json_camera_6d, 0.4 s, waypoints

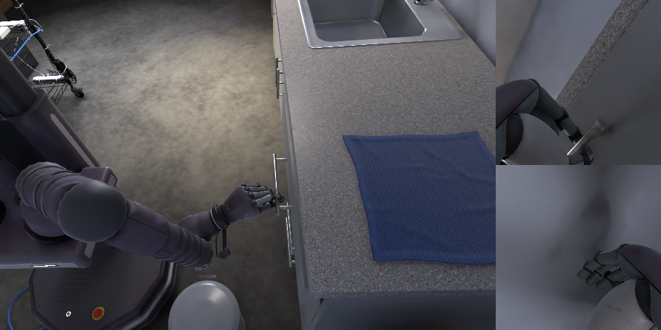R -766 166 363, 96 24 -16, -27 95 -19, 114, tips 15 -24 137, 21 109 141, 4 109 141, -13 110 136, -28 111 118. L 85 93 802, 91 -15 40, -24 59 77, 0, tips 16 -39 138, 15 -46 139, 7 -36 67, -9 -35 59, -23 -35 52. Camera 1489, -7 -61 -79
{"right": {"position": [-0.766, 0.166, 0.363], "rotation": [-0.106, -0.220, -0.970, -0.269, 0.945, -0.185], "gripper": 0.114, "thumb": [0.015, -0.024, 0.137], "index": [0.021, 0.109, 0.141], "middle": [0.004, 0.109, 0.141], "ring": [-0.013, 0.110, 0.136], "little": [-0.028, 0.111, 0.118]}, "left": {"position": [0.085, 0.093, 0.802], "rotation": [0.349, 0.792, -0.500, -0.239, 0.591, 0.770], "gripper": 0.000, "thumb": [0.016, -0.039, 0.138], "index": [0.015, -0.046, 0.139], "middle": [0.007, -0.036, 0.067], "ring": [-0.009, -0.035, 0.059], "little": [-0.023, -0.035, 0.052]}}

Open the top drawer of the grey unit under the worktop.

{"right": {"position": [-0.764, 0.166, 0.363], "rotation": [-0.107, -0.220, -0.970, -0.268, 0.945, -0.185], "gripper": 0.114, "thumb": [0.015, -0.024, 0.137], "index": [0.021, 0.109, 0.141], "middle": [0.004, 0.109, 0.141], "ring": [-0.013, 0.110, 0.136], "little": [-0.028, 0.111, 0.118]}, "left": {"position": [-0.008, 0.097, 0.805], "rotation": [0.493, 0.762, -0.419, -0.260, 0.589, 0.765], "gripper": 0.000, "thumb": [0.018, -0.061, 0.129], "index": [0.020, -0.025, 0.128], "middle": [0.007, -0.038, 0.065], "ring": [-0.009, -0.037, 0.058], "little": [-0.023, -0.035, 0.052]}}
